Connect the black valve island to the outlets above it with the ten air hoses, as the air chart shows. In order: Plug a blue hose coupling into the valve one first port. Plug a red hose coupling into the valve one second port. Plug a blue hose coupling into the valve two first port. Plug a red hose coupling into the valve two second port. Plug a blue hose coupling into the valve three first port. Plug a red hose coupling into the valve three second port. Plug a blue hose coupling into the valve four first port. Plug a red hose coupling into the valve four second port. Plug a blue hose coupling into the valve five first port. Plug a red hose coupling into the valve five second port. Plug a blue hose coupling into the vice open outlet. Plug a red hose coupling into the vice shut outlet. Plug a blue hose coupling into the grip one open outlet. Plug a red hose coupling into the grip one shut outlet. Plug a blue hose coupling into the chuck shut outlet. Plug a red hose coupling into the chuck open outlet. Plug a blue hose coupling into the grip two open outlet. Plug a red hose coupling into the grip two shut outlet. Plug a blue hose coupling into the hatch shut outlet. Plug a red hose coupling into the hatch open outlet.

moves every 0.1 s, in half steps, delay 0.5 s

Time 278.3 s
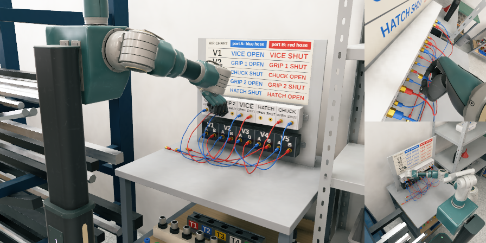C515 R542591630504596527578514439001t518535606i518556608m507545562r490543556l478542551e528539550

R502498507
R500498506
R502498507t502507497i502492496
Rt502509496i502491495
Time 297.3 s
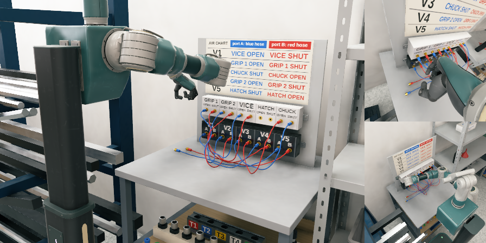C515 R501575637489596527599508511012t517528606i517566608m506543574r490540566l478539559e528532552

R486578513503464497500e499530487
R496584507502464499500e505532481
R502588499502464499500e506536475
R508590492503464497500e509534471
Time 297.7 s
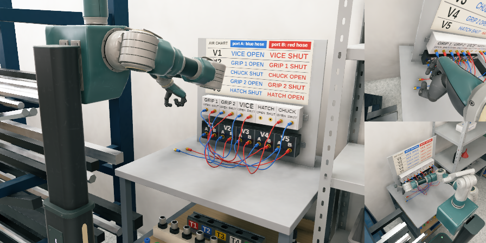C515 R490585642484596525593506537012t517528606i517566608m506543574r490540566l478539559e525536554

R526586480505468497500e520528464
R543576468502474499500e528522456
R554548458502484499500e535510451
R552522460
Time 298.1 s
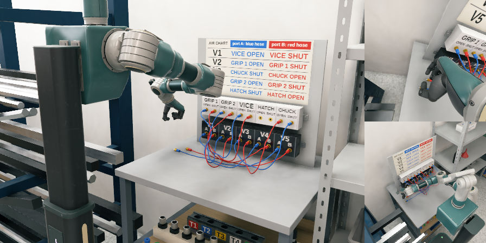C515 R487603645480596521579503561012t517528606i517566608m506543574r490540566l478539559e524542552

R531506475
hold
hold
hold
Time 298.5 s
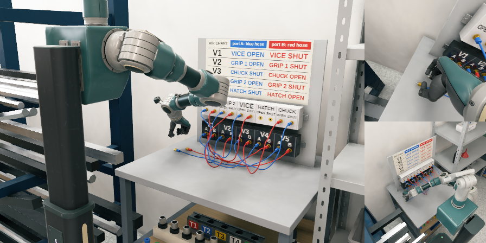C515 R494620640478596518564501577012t517528606i517566608m506543574r490540566l478539559e528548545

R499498498
hold
hold
hold
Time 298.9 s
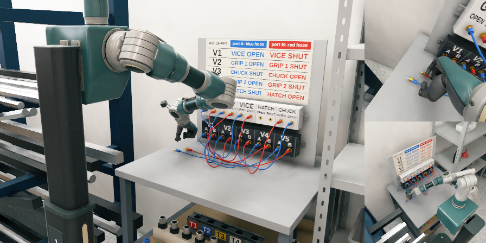C515 R500622636478596519563500578012t517528606i517566608m506543574r490540566l478539559e532549538

R490524506500502500500
R485548511500504500500
R482554512
R487546511500504500500e471522517
